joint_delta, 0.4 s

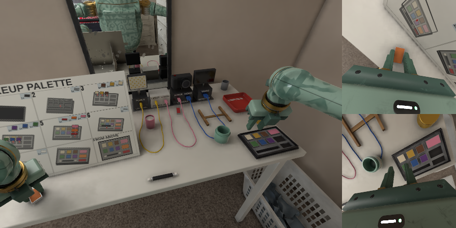R joints 73 69 -56 104 102 -103 -103, 549 -416 93, 26 -7 -96, -25 -97 0, 29. L joints 96 58 -99 113 91 -94 -57, 524 309 21, 23 17 -96, 57 -82 -1, 25. Torso joints 204. Base. Camera 211 -21 489, 76 -19 -62, -25 -97 0

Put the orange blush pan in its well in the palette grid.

L566513521524595428513475 B500500500
